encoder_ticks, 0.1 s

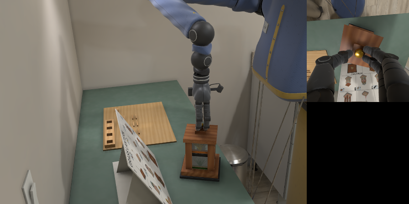R joints 102 2 -107 123 -70 1 122, 475 152 222, 1 1 -100, 5 100 1, 28, tips 0 -26 176, 15 24 178, -15 24 178. Torso joints 875. Base. Camera 707 1293 850, -4 -91 -41, -100 7 -6
3209,2072,833,3446,1254,2054,3439,28,0,-26,176,15,24,178,-15,24,178,875,0,0,2048

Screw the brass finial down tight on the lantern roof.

3220,2067,822,3443,1268,2061,3175,28,0,-26,176,15,25,178,-15,24,178,875,0,0,2048
